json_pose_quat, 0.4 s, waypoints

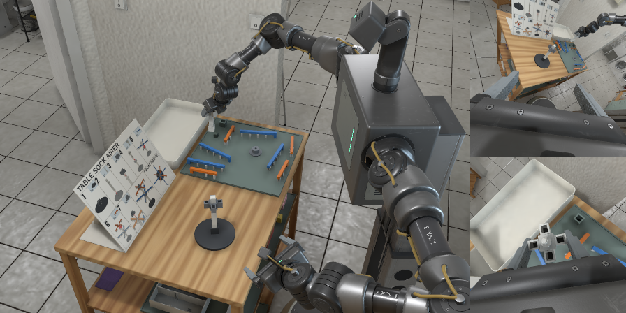R 545 -611 179, 34 -49 -80, -82 -58 0, 64. L 370 323 389, 34 -79 -52, -77 -55 33, 110. Base. Camera 449 1087 1368, 0 -76 -65, -100 1 -1
{"right": {"position": [0.545, -0.611, 0.179], "rotation": [0.144, 0.844, -0.437, 0.278], "gripper": 0.064}, "left": {"position": [0.370, 0.323, 0.389], "rotation": [0.347, 0.807, -0.327, 0.348], "gripper": 0.110}, "base": [0.000, 0.000, 0.000]}

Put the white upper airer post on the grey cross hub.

{"right": {"position": [0.559, -0.480, 0.234], "rotation": [0.073, 0.922, -0.227, 0.304], "gripper": 0.054}, "left": {"position": [0.370, 0.323, 0.390]}, "base": [0.000, 0.000, -0.001]}
